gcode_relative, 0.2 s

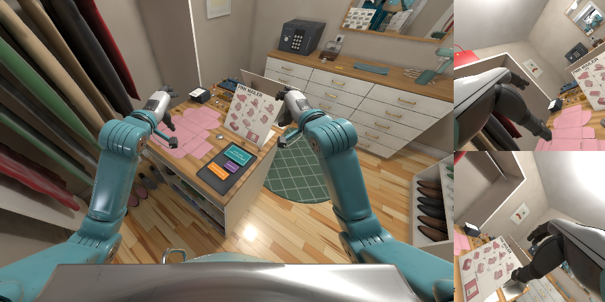R 530 -180 380, 66 8 -74, 74 7 67, 72, tips 15 4 125, 21 90 125, 4 90 125. L 531 179 377, 67 -7 -74, -74 8 -67, 96, tips 15 12 123, 21 -106 124, 4 -106 125. Base. Head 0 50. Camera 99 0 682, 64 0 -77, 0 -100 0

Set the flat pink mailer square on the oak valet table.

T1 G91 G1 X0.0 Y0.0 Z0.0 A0.0 B0.0 C0.0 S72.0
M100 (base) -0.5 43.7 -7.2
